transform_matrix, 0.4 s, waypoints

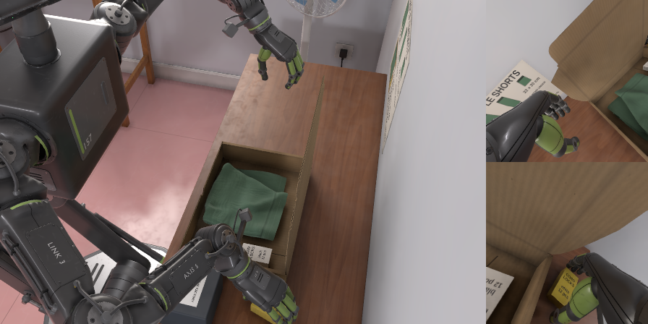R 504 -142 25, 4 -1 -100, 99 -16 4, 89, tips 15 -5 124, 21 99 125, 4 99 125, -13 99 122, -28 99 105. L 406 338 253, 0 1 -100, -98 18 1, 49, tips 15 -15 124, 21 -79 125, 4 -79 125, -13 -79 121, -28 -81 109. Base. Camera 582 -659 1041, -17 66 -73, 97 26 0
right matrix: 0.157 0.987 0.044 0.504 0.988 -0.157 -0.006 -0.142 0.001 0.044 -0.999 0.025; gripper: 0.089; thumb: 0.015 -0.005 0.124; index: 0.021 0.099 0.125; middle: 0.004 0.099 0.125; ring: -0.013 0.099 0.122; little: -0.028 0.099 0.105
left matrix: -0.178 -0.984 -0.004 0.406 -0.984 0.177 0.007 0.338 -0.006 0.005 -1.000 0.253; gripper: 0.049; thumb: 0.015 -0.015 0.124; index: 0.021 -0.079 0.125; middle: 0.004 -0.079 0.125; ring: -0.013 -0.079 0.121; little: -0.028 -0.081 0.109
base: 0.000 0.000 0.000

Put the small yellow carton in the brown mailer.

right matrix: 0.157 0.987 0.045 0.504 0.988 -0.157 -0.005 -0.141 0.002 0.045 -0.999 0.026; gripper: 0.067; thumb: 0.015 0.006 0.124; index: 0.021 0.090 0.125; middle: 0.004 0.092 0.126; ring: -0.013 0.086 0.122; little: -0.027 0.088 0.109
left matrix: -0.183 -0.983 0.005 0.407 -0.983 0.183 0.005 0.338 -0.006 -0.004 -1.000 0.253; ring: -0.013 -0.078 0.122; little: -0.028 -0.080 0.109
base: -0.001 0.000 0.000
